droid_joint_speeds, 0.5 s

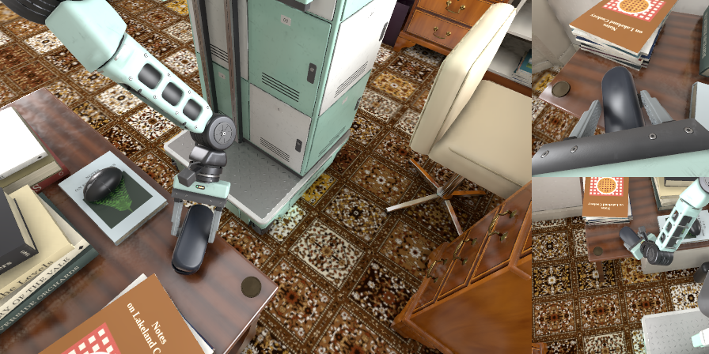R joints -27 85 36 106 30 -67 132, 585 303 60, 66 31 -69, 52 -84 13, 69. Torso joints 558. Camera 718 592 674, -46 -35 -81, -64 76 3

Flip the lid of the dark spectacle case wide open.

[-0.23, -0.01, -0.05, -0.14, 0.35, -0.16, -0.31, 0.46, 0.000]
